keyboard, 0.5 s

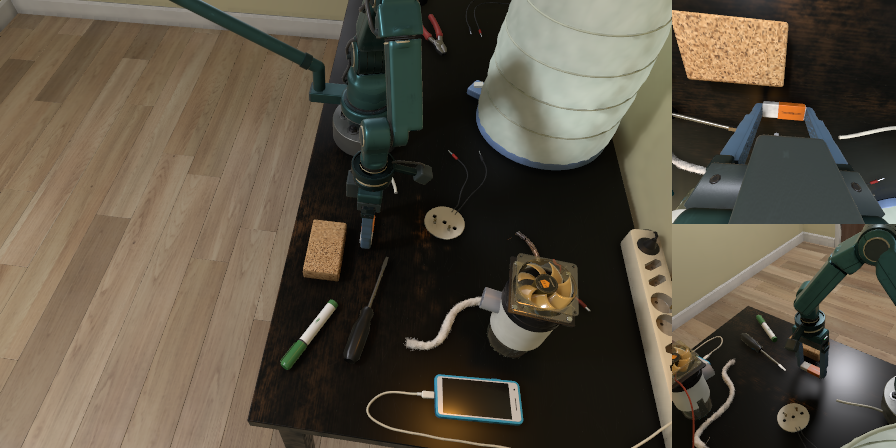R 55 751 533, 0 100 0, 15 0 99, 61. Camera 1519, -1 81 58, 100 1 0

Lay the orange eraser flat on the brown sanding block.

> a20 r40 s13 q25 x10
